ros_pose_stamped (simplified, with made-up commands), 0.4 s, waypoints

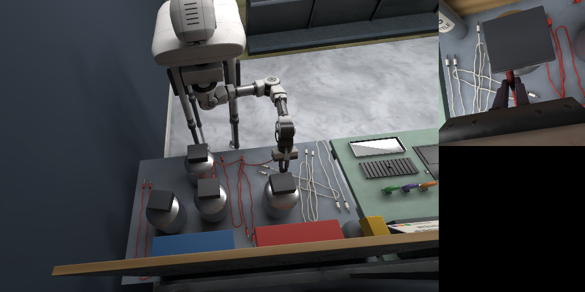R 639 342 966, 40 0 -92, 2 -100 0, 15. Base. Camera 1067 75 1910, -54 -3 -84, 8 99 -9
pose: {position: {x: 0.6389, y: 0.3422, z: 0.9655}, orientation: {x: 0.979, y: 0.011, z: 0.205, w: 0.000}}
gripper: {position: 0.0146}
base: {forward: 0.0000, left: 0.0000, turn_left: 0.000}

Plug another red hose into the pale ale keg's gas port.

pose: {position: {x: 0.6410, y: 0.3415, z: 0.9655}, orientation: {x: 0.978, y: 0.011, z: 0.210, w: 0.000}}
gripper: {position: 0.0326}
base: {forward: 0.0001, left: 0.0000, turn_left: 0.000}
